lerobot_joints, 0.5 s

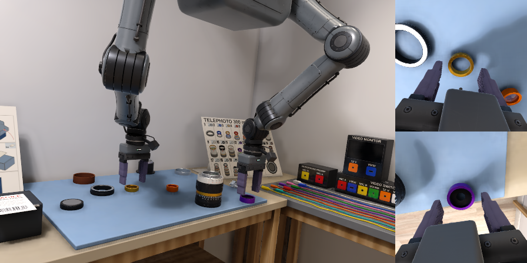R joints -59 -3 -8 107 13 -48 -7, 19 -194 53, 0 0 -100, -2 -100 0, 68. L joints -8 12 -33 88 -21 -73 54, 285 98 52, 0 0 -100, -1 -100 0, 64. Torso joints 761. Base. Camera -604 655 334, 73 -68 -10, -68 -73 9
{"right_j1.pos": -58.5, "right_j2.pos": -3.1, "right_j3.pos": -8.5, "right_j4.pos": 107.2, "right_j5.pos": 13.5, "right_j6.pos": -48.1, "right_j7.pos": -7.4, "right_grip.pos": 72, "left_j1.pos": -7.8, "left_j2.pos": 12.3, "left_j3.pos": -33.5, "left_j4.pos": 87.8, "left_j5.pos": -20.9, "left_j6.pos": -73.5, "left_j7.pos": 54.4, "left_grip.pos": 68, "t1.pos": 760.7, "forward.pos": 0.0, "left.pos": 0.0, "turn_left.pos": 0.0}

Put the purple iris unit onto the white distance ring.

{"right_j1.pos": -56.4, "right_j2.pos": -3.3, "right_j3.pos": -7.7, "right_j4.pos": 103.3, "right_j5.pos": 12.2, "right_j6.pos": -46.4, "right_j7.pos": -6.5, "right_grip.pos": 72, "left_j1.pos": -7.8, "left_j2.pos": 12.4, "left_j3.pos": -33.6, "left_j4.pos": 87.7, "left_j5.pos": -20.9, "left_j6.pos": -73.4, "left_j7.pos": 54.4, "left_grip.pos": 68, "t1.pos": 760.7, "forward.pos": 0.0, "left.pos": 0.0, "turn_left.pos": 0.0}
